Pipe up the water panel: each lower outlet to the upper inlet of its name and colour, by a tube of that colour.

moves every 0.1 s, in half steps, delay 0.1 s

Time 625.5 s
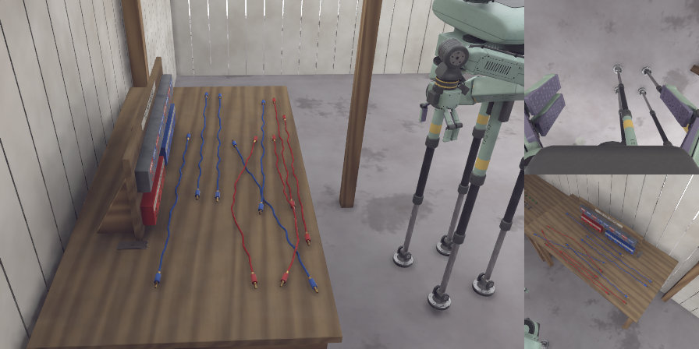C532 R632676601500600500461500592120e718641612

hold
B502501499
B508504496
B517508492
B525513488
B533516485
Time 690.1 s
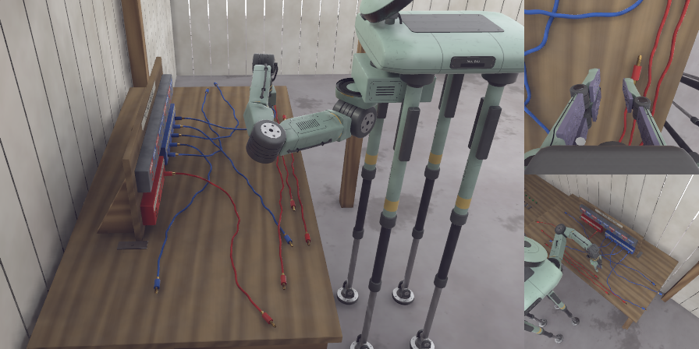C532 R503706661501598517599497515030e503668562

R547530497501516498500e502520497
R528524499501506498500
hold
hold
hold
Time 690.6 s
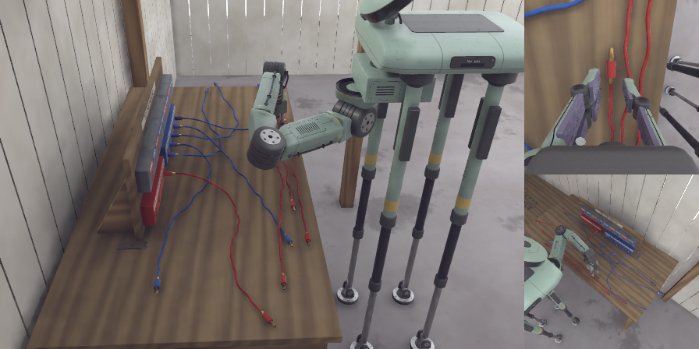C532 R510711661503598518600496507030e503671562

R500500500
R500508500500500500489
R500518500
R502526501500502500500
R502528501
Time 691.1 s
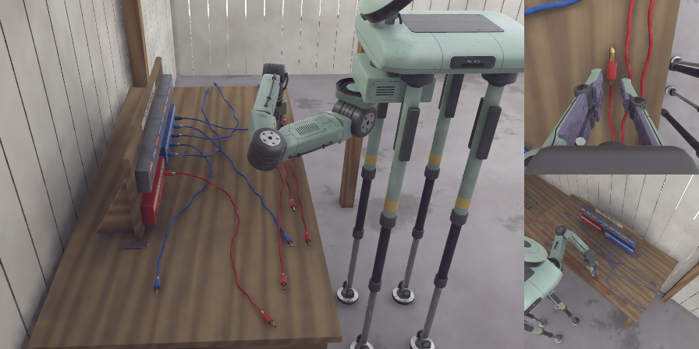C532 R510713661503598518600496507019e503672562

R500524500
R500518500
R500510500
R500504500
hold
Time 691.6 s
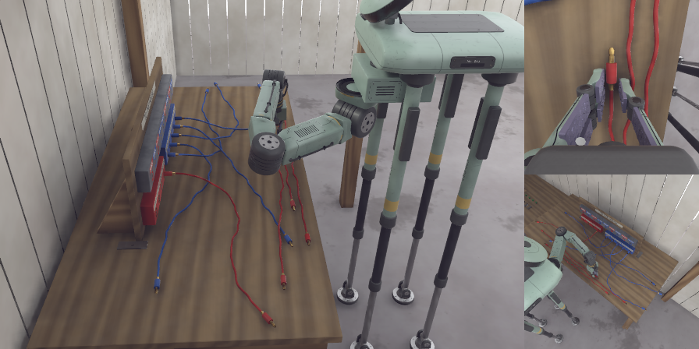C532 R510718661503598518600496506019e503675561

R500500500500500500481
hold
R500502500
hold
hold
hold
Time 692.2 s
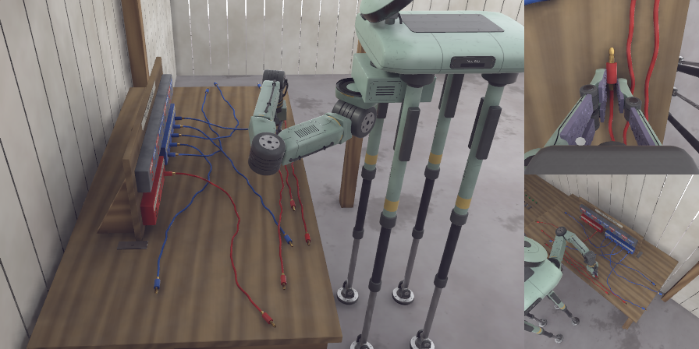C532 R510718661503598518600496506012e504675561

hold
hold
hold
hold
R498482496500498500500
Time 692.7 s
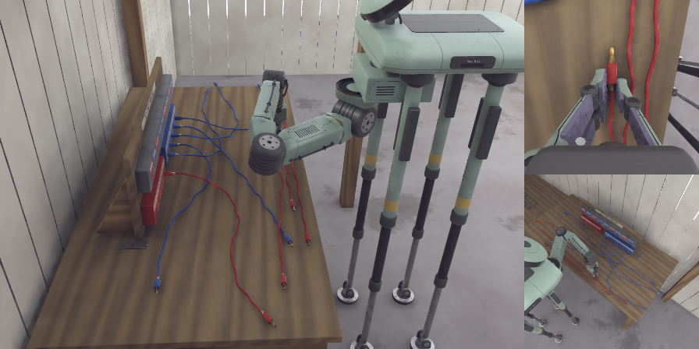C532 R510718661503598518600496506012e504675561

R491464488500494500500
R477460468500484500500
R462466444500472500500e549486451
R447476423499462502500e567490437
R435482409499454502500e577500433
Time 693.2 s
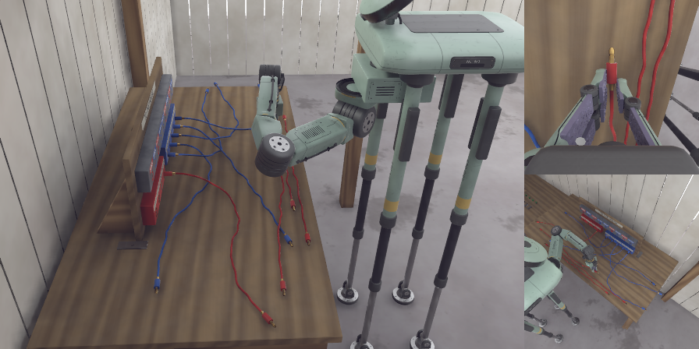C532 R502709650499598518597496526012e513672552

R430488400499448502500e582506437
R428490396499448502500e579502447
R426488395499448502500e570498460
R426488395497446500500e557494470
R426488398496446502500e551486475
